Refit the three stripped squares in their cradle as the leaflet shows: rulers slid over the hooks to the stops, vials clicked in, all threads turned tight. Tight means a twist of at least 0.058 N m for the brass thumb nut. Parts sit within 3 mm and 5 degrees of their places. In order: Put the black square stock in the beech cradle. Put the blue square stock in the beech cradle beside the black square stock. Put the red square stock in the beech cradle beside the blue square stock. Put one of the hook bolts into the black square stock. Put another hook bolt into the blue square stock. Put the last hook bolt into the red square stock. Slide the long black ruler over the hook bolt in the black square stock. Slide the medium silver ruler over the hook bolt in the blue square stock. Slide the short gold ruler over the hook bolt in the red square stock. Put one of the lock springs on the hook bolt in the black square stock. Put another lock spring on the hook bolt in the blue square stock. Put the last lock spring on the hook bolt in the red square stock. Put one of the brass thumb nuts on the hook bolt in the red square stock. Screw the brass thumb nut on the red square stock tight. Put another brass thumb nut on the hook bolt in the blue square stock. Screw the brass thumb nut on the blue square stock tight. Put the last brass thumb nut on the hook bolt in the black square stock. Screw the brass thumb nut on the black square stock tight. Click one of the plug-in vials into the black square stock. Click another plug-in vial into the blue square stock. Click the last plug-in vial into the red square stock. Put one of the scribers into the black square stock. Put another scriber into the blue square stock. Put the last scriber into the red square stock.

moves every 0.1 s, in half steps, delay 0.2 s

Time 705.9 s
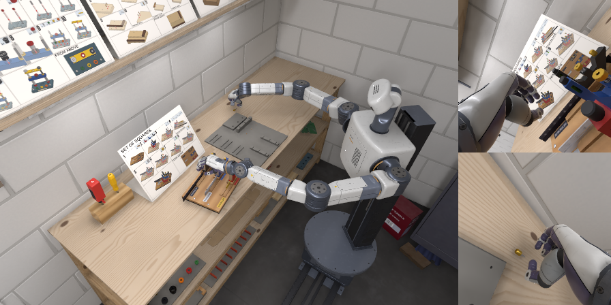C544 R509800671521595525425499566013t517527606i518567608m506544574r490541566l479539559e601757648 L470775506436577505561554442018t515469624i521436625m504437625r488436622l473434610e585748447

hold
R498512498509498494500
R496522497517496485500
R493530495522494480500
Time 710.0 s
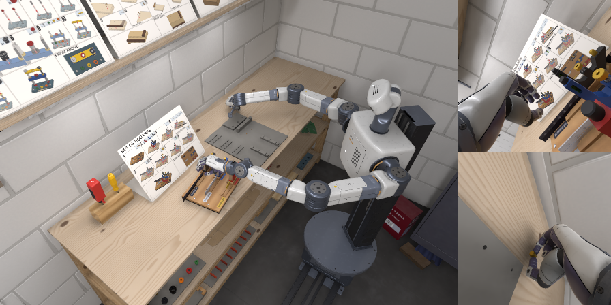C544 R507805670535582546420500560002t518532606i519554608m506544566r490541558l479540553e593759642 L470776506437577505561554442018t515469624i521436625m504437625r488436622l473434610e585748447

hold
R500500500
hold
R500492500e500490500 L500492500e500488498
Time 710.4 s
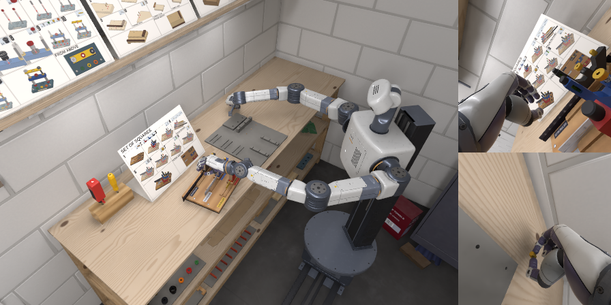C544 R507805670535582546420500560002t517531606i519553607m506544567r490542559l478540554e593759642 L470776506437577505561554442018t515469624i521436625m504437625r488436622l473434610e585748447

R500480500e500478500 L500480500e500474498
R500464500e500462500 L500462500e500460498
R500450498e500454500 L502450500e500452498
R500442500e500450500 L500442500e500448498
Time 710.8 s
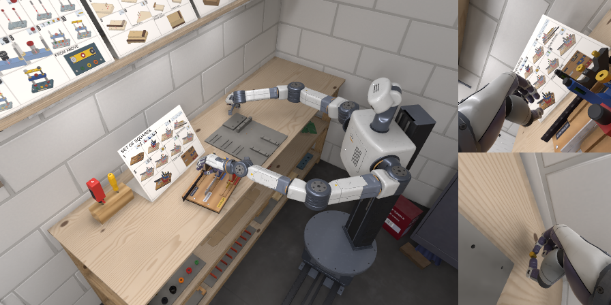C544 R507801670535582546420500560002t517531606i519553607m506544568r490542559l478540554e593755642 L470772506437577505561554442018t515469624i521436625m504437625r488436622l473434610e585744447

R500444500e500450500 L500444500e500448500
R500448500e502448500 L500446500e500448500
R500450500e502450500 L500450500e500448498
R500450500t501501499i500498499r500499501l501500501e500450500 L500450498e500450500
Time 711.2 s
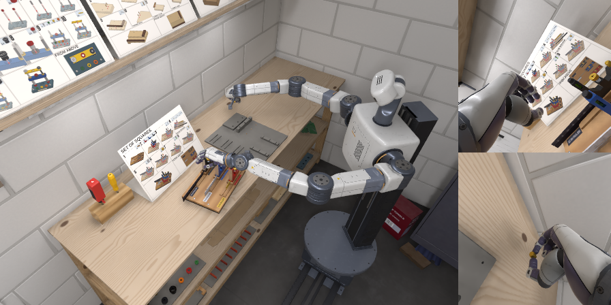C544 R507790670535582546420500560002t517531606i519553607m506544568r490542559l478540554e593745642 L470761506437577505561554442018t515469624i521436625m504437625r488436622l473434610e585733447

R502452500e500452500 L500452500e500452500
R500452500e500452500 L500452500e500454500
R500454500e500452500 L500454500e500452500
R500458500e500454500 L500458500e500456500
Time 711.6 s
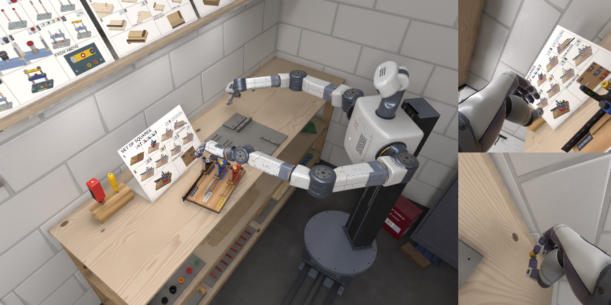C544 R507780670535582546420500560002t518531606i519554607m506544568r490541560l479540555e593736642 L470751506436577505561554442018t515469624i521436625m504437625r488436622l473434610e585724447

R500468500e500460500 L500468500e500462500
R500482500e500474500 L500482500e500478500
hold
hold
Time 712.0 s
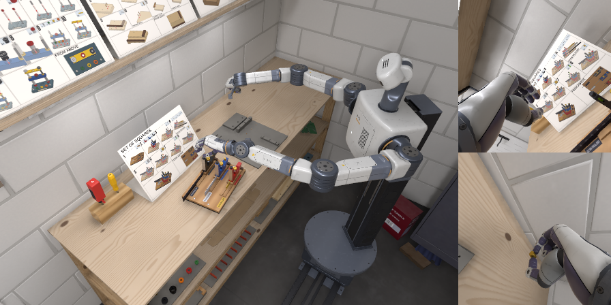C544 R508774670535582546420500560002t518531606i519554607m506544568r490541560l479540555e593728642 L470745506436577505561554442018t515469624i521436625m504437625r488436622l473434610e585716447

L498500500
hold
hold
R503490476493496505500t499502499i500497499 L506514501500508500500
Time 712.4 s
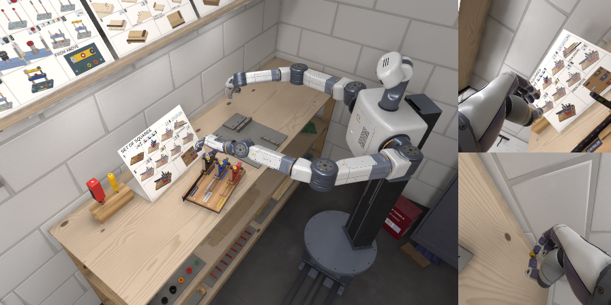C544 R507774670535582546420500560002t518531606i519554607m506544568r490541560l479540555e593728642 L470745506437577505561554442018t515469624i521436625m504437625r488436622l473434610e585717447

R503482450486490510500t500503498i501496498m500500499r499501499l500500499 L510532502500514500500
R504482423479484514500m500500498r499501498l500500498 L512550500500518500500
R505488409475482516500t500504498i501494497m500500497r500501497 L514560501500520500500
R507494400472480517500l500501498 L514570501500524500500
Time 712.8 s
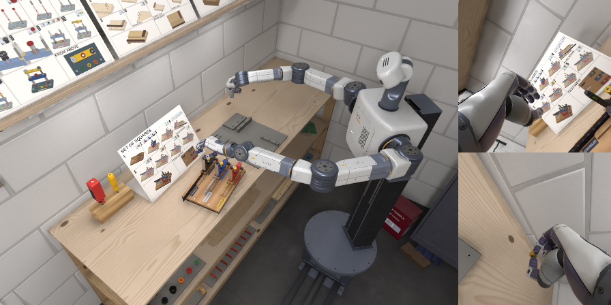C544 R508772662527587541417500555001t518532606i519554608m506544567r490542560l479540554e597727645 L471750507437577509556554437018t515469624i521436625m504437625r488436622l473434610e586719446

R506498391468478518500t500504498i501492496m500501498r500501498 L516580501500528500500
R506502383464476518500t500505497i502491495m500501498l500501499 L518582501502528502500
R504502381462476515500t500506496i502490494r500501499l500501499e522496514 L518578503502526502500
R504504381461476513500t500507496i502489493r500501499 L514566503500522502500
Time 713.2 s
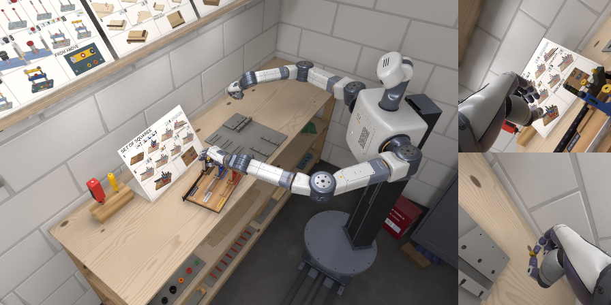C544 R508771640511596526409499542001t518533607i519554608m506545564r490543557l478541552e602728649 L475765507440577520545554429018t515469624i521436625m504437625r488436622l473434610e588738447

R504506381461476513500t500508495i501488492 L508550501500516502500
R504508381459476513500 L504532501
R504508381459474511500
R502508380460474509500i502489493 L500504498498500500500
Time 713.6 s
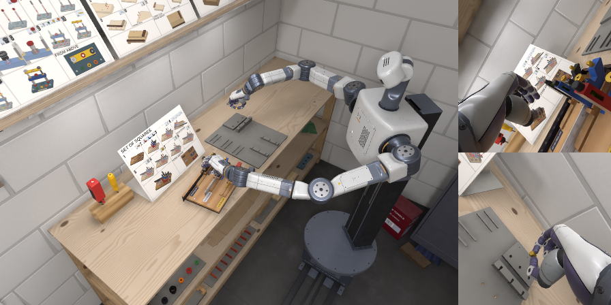C544 R509773616500600502404500527001t517534607i519554608m506545563r490543556l478542551e605728650 L477775508442576527536555425018t515469624i521436625m504437625r488436622l473434610e589746452

R502510380460476507500 L500500498
R502514380458476504500
R500514380456476504500e483518484
R500514382459476502500
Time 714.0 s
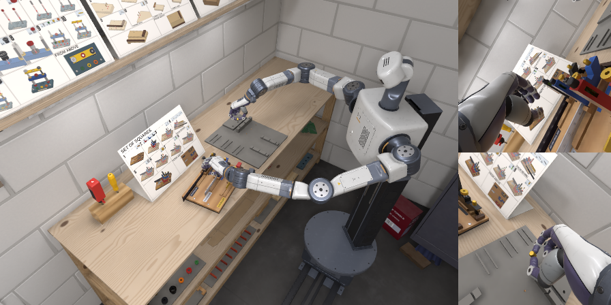C544 R509774592498597475401500511001t517534606i520554609m506545563r490543556l478542551e603732649 L477775508442577527536554424018t515469624i521436625m504437625r488436622l473434610e589746452

R500516382459474500500
R500518382460474498500
R500518384460476498500
R500520382460476496500t502505496i501490493
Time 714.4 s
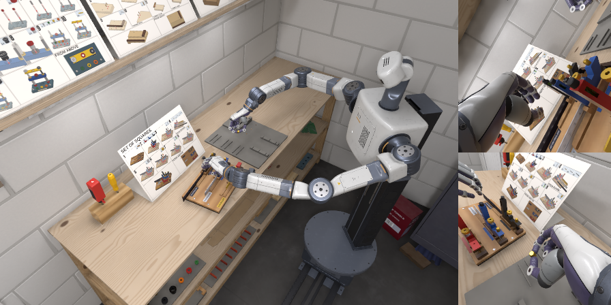C544 R509777568504586450400501494001t517534606i520554609m506545563r490543556l478542551e599737644 L477775508442577527537554424018t515469624i521436625m504437625r488436622l473434610e589746452

R500522382460476494500t502506496i501489493
R498524384461478493500t502505497i502490494
R499528390463480491500t500504497i502491494
R499528408471482492500
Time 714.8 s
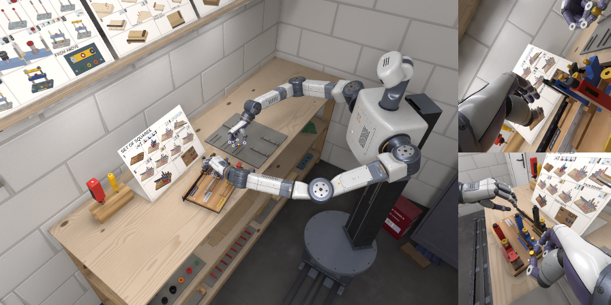C544 R510780544516570431403500477001t518534607i519554608m506545563r490543556l478542551e592748633 L477775508442577527537554424018t515469624i521436625m504437625r488436622l473434610e589746452

R498526435479488494500t500502498i502492495
R499520463488494498500t500501499i502493496e491522470
R501510486494498499500
hold
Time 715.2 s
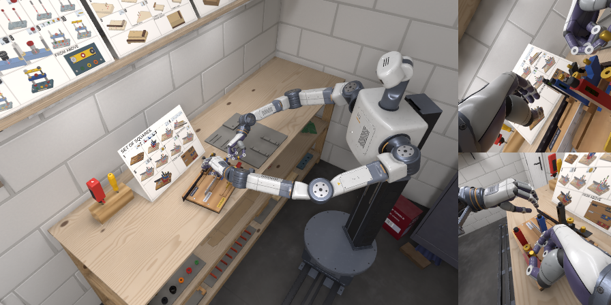C544 R510785530526558423405500469001t518533607i520554609m506545563r490543556l478542551e588757622 L477776508442577527537554424018t515469624i521436625m504437625r488436622l473434610e589746452

Rt500502498
hold
R500502500
R500506500502500498500
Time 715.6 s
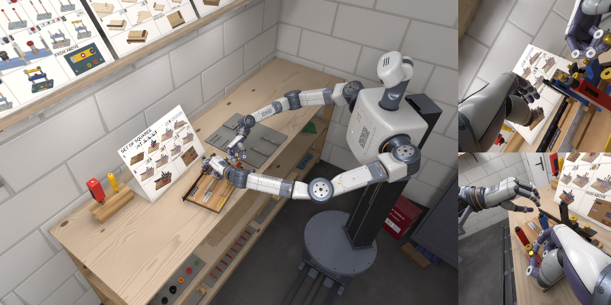C544 R510785529526557422405500468001t518533607i521554609m506545563r490543556l478542551e588757622 L477775508442577527536554424018t515469624i521436625m504437625r488436622l473434610e589746452

R500508502503500496500
R500510502503500494500
R500510502503500494500
R500510502
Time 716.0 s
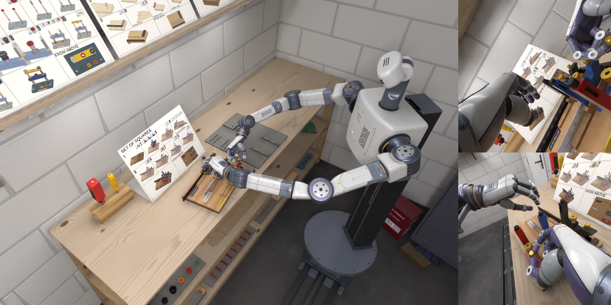C544 R510787530527557423405502468001t518533607i521554609m506545563r490543556l478542551e588757622 L477775508442577527537554424018t515469624i521436625m504437625r488436622l473434610e589746452

R500508500
R500508500
R500506500
hold
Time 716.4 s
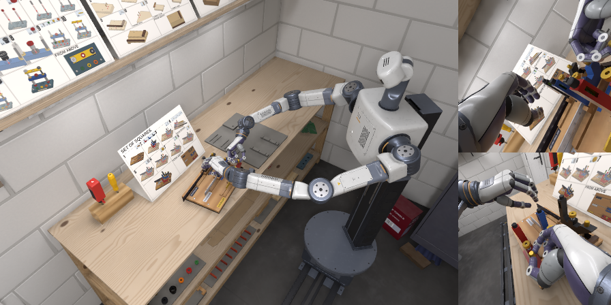C544 R510788530528558423405504468001t518533607i521554609m506545563r490543556l478542551e587757621 L477775508442577527537554424018t515469624i521436625m504437625r488436622l473434610e589746452

hold
R500496500
R500488500
R500488500
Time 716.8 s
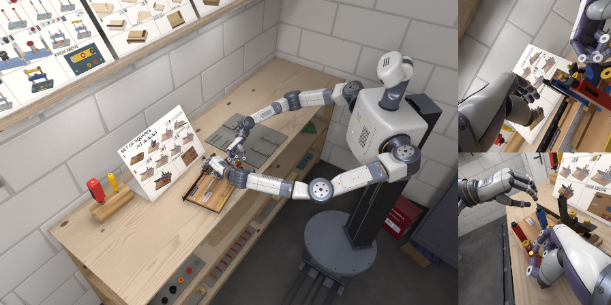C544 R510789530528558423405504468001t518533607i521554608m506545563r490543556l478542551e587757621 L477775508442577527537554424018t515469624i521436625m504437625r488436622l473434610e589746452

hold
R500498500
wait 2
R500502500498500500500
R500504500496500499500
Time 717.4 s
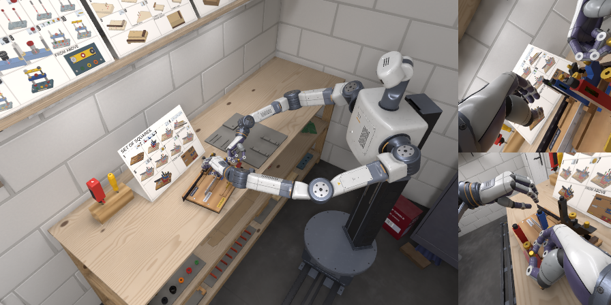C544 R510787530528558423405504468001t518533607i521554608m506545563r490543556l478542551e587756622 L477775508442577527537554424018t515469624i521436625m504437625r488436622l473434610e589746452

R500506498
R500506500
R500508500
R500508500
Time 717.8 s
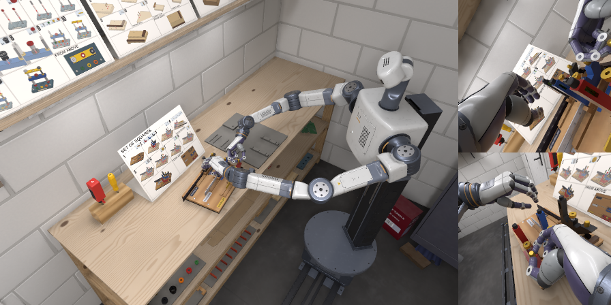C544 R510788530528556422405504468001t518533607i521554608m506545563r490543556l478542551e588758621 L477775508442577527537554424018t515469624i521436625m504437625r488436622l473434610e589746452

hold
hold
R500496500t501503498i500491494
R500490500t501504498
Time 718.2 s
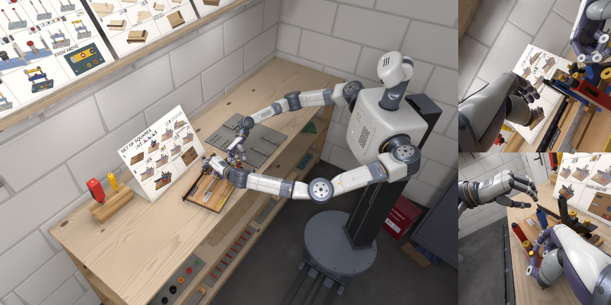C544 R510788530528556422405504468001t518533607i521554608m506545563r490543556l478542551e588758621 L477775508442577527536554424018t515469624i521436625m504437625r488436622l473434610e589746452

R500490500t501503498
Rt500502499i501493496
hold
R500498500
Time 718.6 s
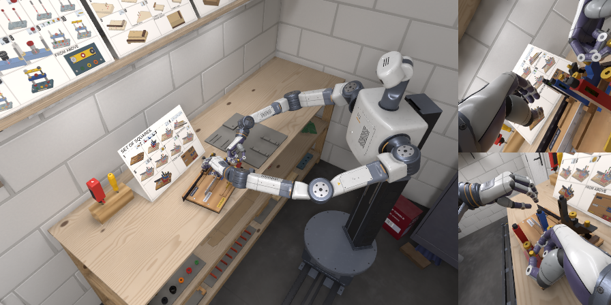C544 R510787530528556422405504468001t519533607i519554608m506545563r490543556l478542551e588757621 L477776508442577527537554424018t515469624i521436625m504437625r488436622l473434610e589746452

hold
hold
R500500500497500507500
R502502500495500513500
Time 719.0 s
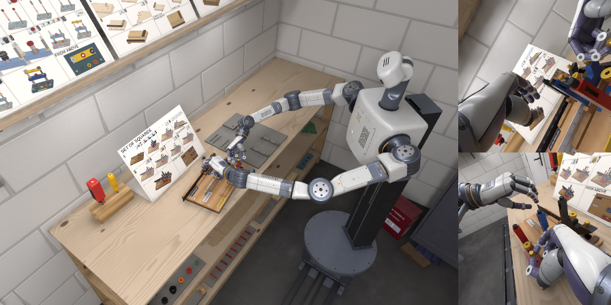C544 R510787530528556422405504468001t519533607i519554608m506545563r490543556l478542551e588757621 L477775508442577527537554424018t515469624i521436625m504437625r488436622l473434610e589746452

R502506500
R500506500
R500506500
R500508500498500500500
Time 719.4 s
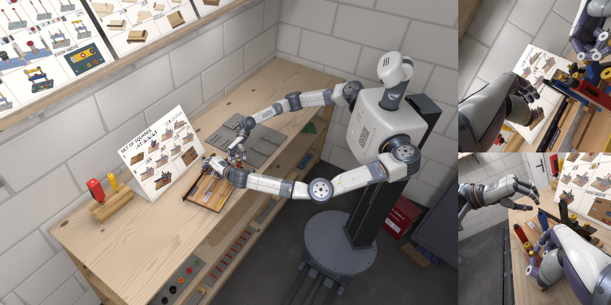C544 R510788530525557421405498468001t519533607i519554608m506545563r490543556l478542551e589759622 L477775508442577527536554424018t515469624i521436625m504437625r488436622l473434610e589746452

R500506500t499502498i502493495
R500504500500500500500
hold
Rt499503498i501491495
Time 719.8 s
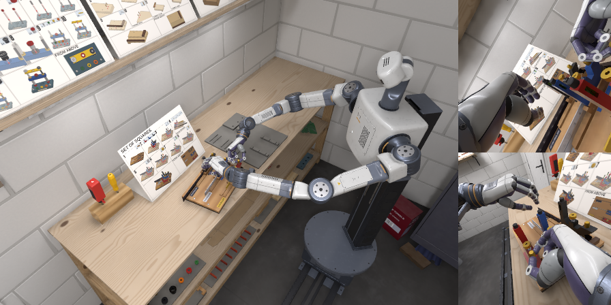C544 R510788530525556421405497468001t519533607i520554608m506545563r490543556l478542551e589760621 L477775508442577527536554424018t515469624i521436625m504437625r488436622l473434610e589746452

Rt498501499i500493496
R500498498i499493495
R500490500
R500488500t501502499
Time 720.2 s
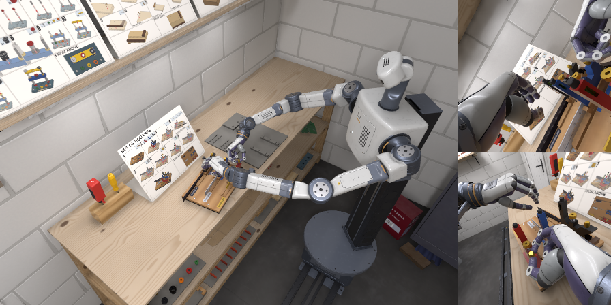C544 R510788530525556421405497468001t517533607i520554608m506545563r490543556l478542551e589760621 L477775508442577527536554424018t515469624i521436625m504437625r488436622l473434610e589746452

hold
Rt501502498
hold
hold
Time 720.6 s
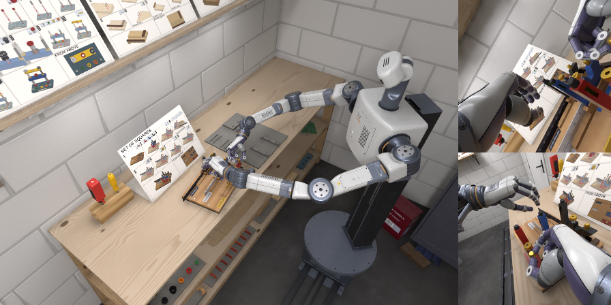C544 R510787530525556421405497468001t518533607i520554608m506545563r490543556l478542551e589759622 L477775508442577527536554424018t515469624i521436625m504437625r488436622l473434610e589746452

R498502502499500494500
R497502504501500486500
R498504502500500488500
R498504500
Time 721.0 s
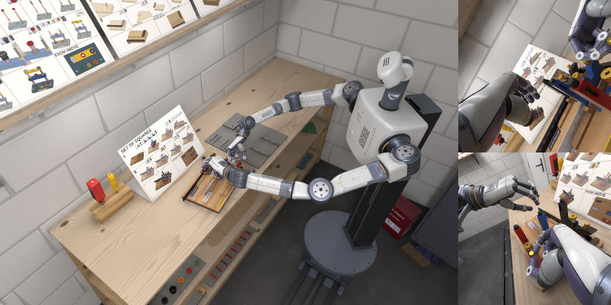C544 R510787530527555421405501468001t518533607i520554608m506545563r490543556l478542551e588759621 L477775508442577527536554424018t515469624i521436625m504437625r488436622l473434610e589746452

R500508500
R500506500
R500506500
hold
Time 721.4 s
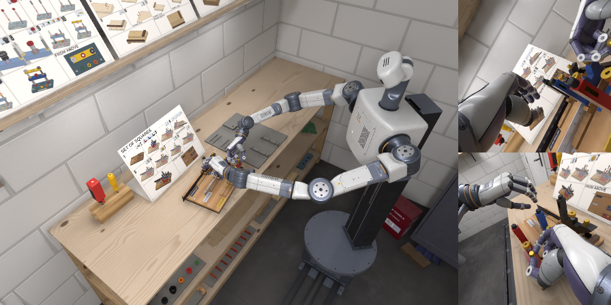C544 R510788530529554421405504468001t518533607i520554608m506545563r490543556l478542551e588759621 L477775508442577527537554424018t515469624i521436625m504437625r488436622l473434610e589746452

hold
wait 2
R500510500
R500518500
R500520500
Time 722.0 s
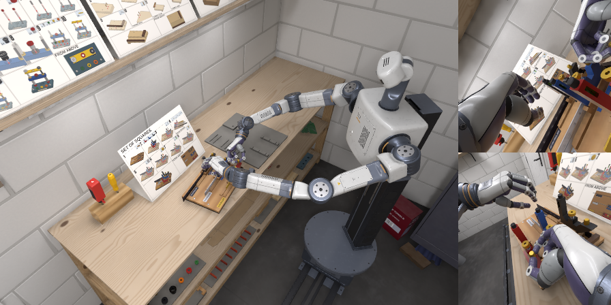C544 R510789530528554421405504468001t518533607i520554608m506545563r490543556l478542551e588759620 L477775508442577527537554424018t515469624i521436625m504437625r488436622l473434610e589746452

R500512500
hold
Rt500503498i501492495
Rt500504498i501491495
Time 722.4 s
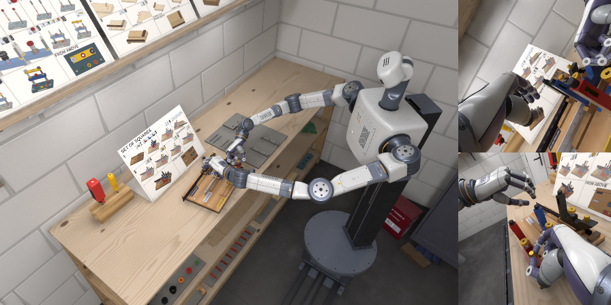C544 R510791530528555421405503468001t518533607i520554608m506545563r490543556l478542551e589761620 L477775508442577527536554424018t515469624i521436625m504437625r488436622l473434610e589746452

Rt500505498i501490494
Rt500506497i501489493
Rt500503498i500494496
Rt501500500i501500500
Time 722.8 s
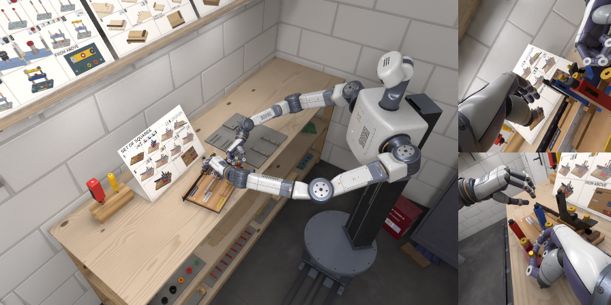C544 R510792530528555421405503469001t518533607i520553608m506545563r490543556l478542551e589761620 L477775508442577527536554424018t515469624i521436625m504437625r488436622l473434610e589746452

Rt500497500i501502500
Rt500495500i500504499
Rt499491500i500513499m500499503r500499502l500499501
Ri499512499m500499507r500500504l501498505
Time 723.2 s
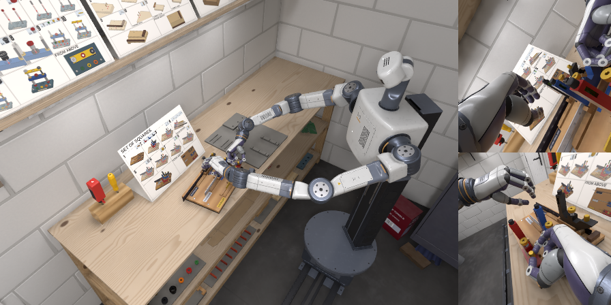C544 R510792530528555421405503469004t518531607i520555609m506545563r490543556l478542551e589761620 L477775508442577527536554424018t515469624i521436625m504437625r488436622l473434610e589746452

Rt500499499i499507500m500498507r500499506l500499503
Rt500503499i498501500m500500506r500499505l501498503
R498500500m500500505r500497508l501498503
R498492500r500498508
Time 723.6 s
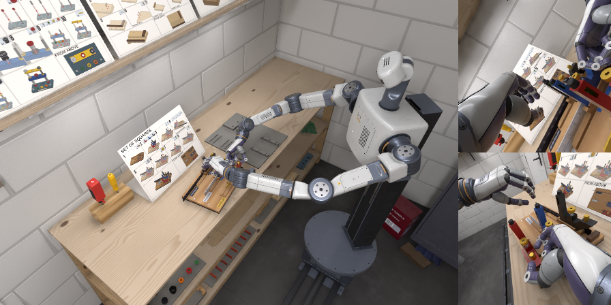C544 R510791530528555421405503469015t518525607i519567608m506543570r490542561l478540555e589760620 L477775508442577527536554424018t515469624i521436625m504437625r488436622l473434610e589746452

R498484498r499500508
R498474498r499501505l500500501e493484507
R500476498r500500502l500500501
R500484500r500500499l500500501
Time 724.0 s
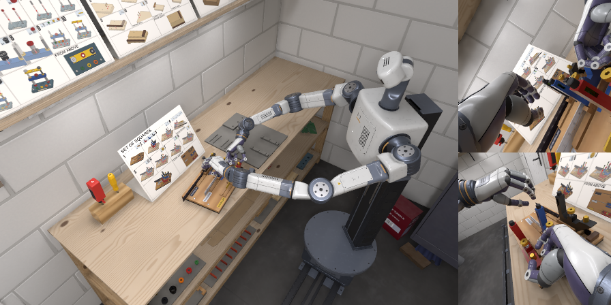C544 R510790530528555421405504469012t517527606i517567608m506543574r490540570l479538558e588759621 L477776508442577527537554424018t515469624i521436625m504437625r488436622l473434610e589746452

Rl500501501
Rr500500498
Rr500500498
R500498502t499494500i499506500r500500498 L500498498t500507500i500494500m500494500r500493500l500494499
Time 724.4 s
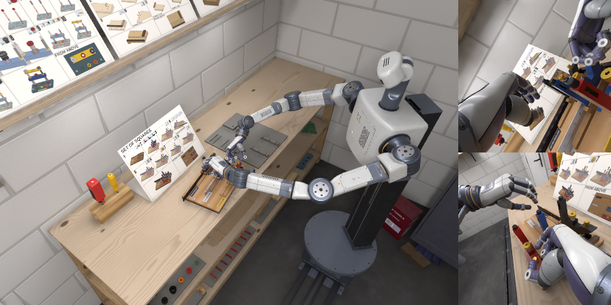C544 R510787530528554421405504468012t517527606i517567608m506543574r490540569l479539559e588758621 L477775508442577527536554424018t515469624i521436625m504437625r488436622l473434610e589746452

R497484518t499492501i499508500r500500498 L502490488t500511500i500489500m500489500r500490500l500490500
R494472542t499493500 L505480472r500490500l500490500
R488468575r500500498 L508480449
R485478599r500501499 L511486431
R481490612 L513498423e518502446
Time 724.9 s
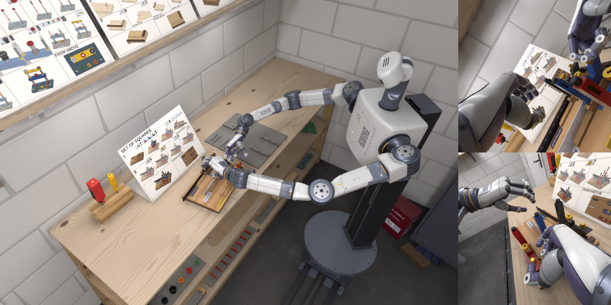C544 R509784535528554421405504468024t516520607i516574608m506543574r490540567l479539559e589756625 L477773505442577527536554424038t515479624i521426625m504426625r488426622l473424610e590745447

R480500614 L513510431
R481510610 L508518449
R483520599 L506522471
R488526571e501498504
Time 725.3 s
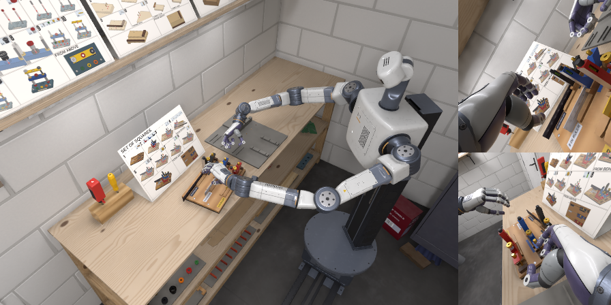C544 R505782556528554421405504469025t516519606i516575608m506543574r490540566l479539559e592754630 L480773491442577527537554424040t515480624i521425625m504426625r488425622l473423610e593747439

R494528544 L500508498
R497518518
hold
hold
